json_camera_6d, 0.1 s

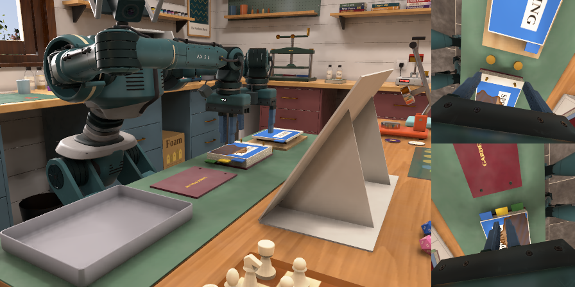R 31 -13 969, -1 97 24, -86 -13 50, 14. L 124 -50 1119, 0 97 23, 86 12 -50, 90. Base. Camera 291, 1 -97 -23
{"right": {"position": [0.031, -0.013, 0.969], "rotation": [-0.516, 0.197, -0.834, -0.856, -0.134, 0.498], "gripper": 0.014}, "left": {"position": [0.124, -0.050, 1.119], "rotation": [0.514, -0.199, 0.834, 0.858, 0.121, -0.500], "gripper": 0.090}, "base": [0.000, 0.000, 0.000]}

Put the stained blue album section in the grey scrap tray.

{"right": {"position": [0.035, -0.014, 0.974], "rotation": [-0.516, 0.200, -0.833, -0.857, -0.132, 0.499], "gripper": 0.014}, "left": {"position": [0.127, -0.051, 1.123], "rotation": [0.514, -0.202, 0.833, 0.858, 0.122, -0.500], "gripper": 0.090}, "base": [0.000, 0.000, 0.000]}
